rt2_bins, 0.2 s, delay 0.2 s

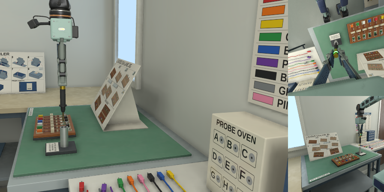R 439 -69 245, 0 0 -100, 0 100 0, 16. Base. Camera 396 -974 374, 33 92 -20, 94 -33 3

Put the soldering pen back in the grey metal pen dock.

0 128 128 119 128 128 128 255 128 128 128
